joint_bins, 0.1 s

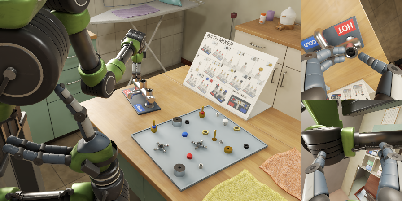R joints 2 -44 135 0 95 0, 76 -219 1363, -72 3 69, -69 2 -72, 126, tips 0 -75 146, 12 74 147, -12 74 147. L joints 62 14 90 -14 -66 -161, 307 710 956, -2 2 -100, 16 99 1, 28, tips 0 23 130, 12 -22 131, -12 -21 131. Torso joints 742. Base. Camera 220 -660 1666, 10 84 -53, 99 -11 0

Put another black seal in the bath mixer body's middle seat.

128 128 128 128 128 128 255 128 128 128 128 128 128 128 128 128 128 128 130 128 126 127 57 128 128 128 128 128 128 128 128 128 128 128 128 128
